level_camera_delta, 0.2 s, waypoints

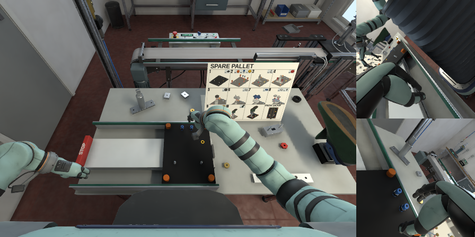R 73 585 360, 0 100 0, -42 0 91, 57, tips 12 6 104, 20 76 105, 5 77 105. L -345 593 150, 0 100 0, -100 0 -1, 0, tips 12 -31 104, 13 -48 106, 6 -36 62. Base. Head 0 54. Camera 718, 0 82 57, 100 0 0

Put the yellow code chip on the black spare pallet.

R555502473500514500486t500506500i500494500m500493500 L500500499t500501501i500500500 B500500500
